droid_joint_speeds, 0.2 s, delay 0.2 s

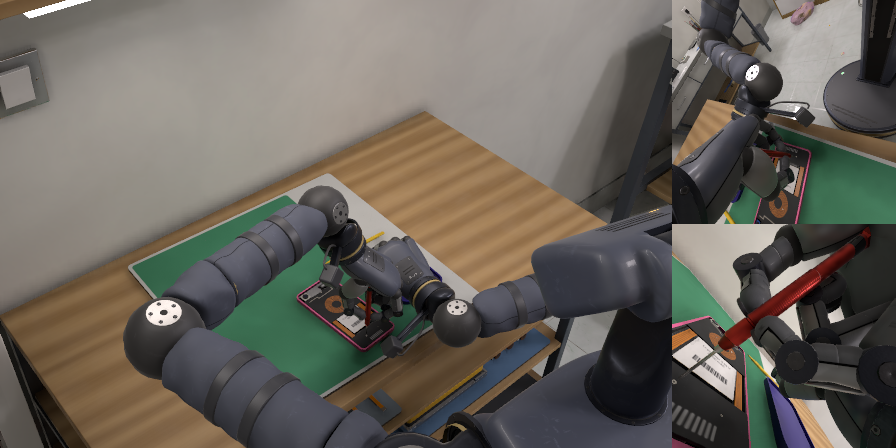R joints 65 24 -94 108 -24 -78 79, 597 5 835, 77 -5 -64, 62 31 72, 0, tips 35 65 102, 21 42 64, 5 40 64, -10 38 59, -22 38 55. L joints 94 36 -95 98 116 -70 -56, 472 77 852, 7 14 -99, 39 91 16, 0, tips 18 -37 107, 19 -57 108, 6 -45 62, -10 -43 56, -22 -42 51. Torso joints 560. Base. Camera -283 470 1796, 69 -31 -66, -39 -92 2

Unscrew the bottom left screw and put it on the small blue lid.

[0.00, 0.00, 0.00, 0.00, 0.00, 0.00, 0.00, 1.00, 0.000, 0.000, 0.000, 0.000, 0.000, 0.000, 0.000, 0.000, 0.000, 0.000, 0.000, 0.000, 0.000, 0.000, 0.000, 0.00, 0.02, -0.02, 0.04, -0.05, 0.07, 0.14, 1.00, 0.000, 0.000, 0.000, 0.000, 0.000, 0.000, 0.000, 0.000, 0.000, 0.000, 0.000, 0.000, 0.000, 0.000, 0.000, 0.000, 0.000, 0.000, 0.00]
